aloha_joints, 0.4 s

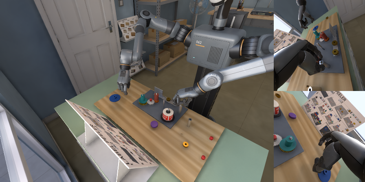R joints 107 82 -119 109 96 -28 17, 624 -260 109, 0 0 -100, 88 48 0, 27, tips 17 16 110, 27 77 112, 6 43 75, -13 40 67. L joints 112 73 -122 133 73 -18 28, 488 54 96, 5 -2 -100, -47 88 -4, 22, tips 17 -28 123, 25 -66 124, 6 -68 124, -13 -41 60. Torso joints 606. Base. Camera 1032 287 662, -52 -57 -64, -70 71 -6
[1.958, 1.266, -2.122, 2.315, 1.272, -0.318, 0.494, 0.23, 0.017, -0.028, 0.123, 0.025, -0.066, 0.124, 0.006, -0.068, 0.124, -0.013, -0.041, 0.060, 1.863, 1.425, -2.073, 1.899, 1.671, -0.483, 0.293, 0.28, 0.017, 0.016, 0.110, 0.027, 0.077, 0.112, 0.006, 0.043, 0.075, -0.013, 0.040, 0.067, 0.606, 0.000, 0.000, 0.000]

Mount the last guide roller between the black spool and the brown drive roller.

[2.052, 1.329, -2.157, 2.281, 1.562, -0.360, 0.284, 0.30, 0.017, -0.024, 0.123, 0.025, -0.069, 0.124, 0.006, -0.070, 0.124, -0.013, -0.040, 0.065, 1.826, 1.407, -2.074, 1.821, 1.766, -0.459, 0.169, 0.23, 0.017, 0.020, 0.107, 0.027, 0.072, 0.109, 0.006, 0.044, 0.075, -0.013, 0.040, 0.066, 0.606, 0.000, 0.000, 0.000]
